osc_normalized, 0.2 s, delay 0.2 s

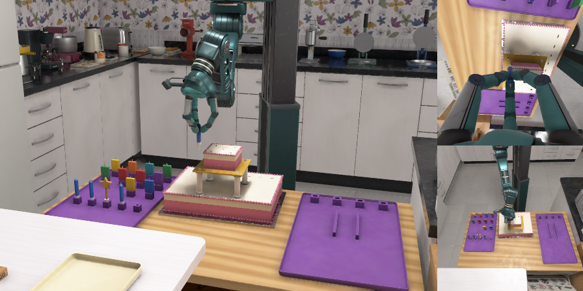R 230 518 265, 0 0 -100, -73 -68 0, 7, tips 0 -11 151, 10 6 152, -10 6 151. Base. Camera 347 1959 653, -11 -95 -29, -99 12 1

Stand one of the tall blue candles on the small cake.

[-0.190, 0.033, 0.012, 0.004, 0.013, 0.080, 1.00, 0.000, 0.000, 0.000, 0.000, 0.000, 0.000, 0.000, 0.000, 0.000, 0.000, 0.000, 0.000]
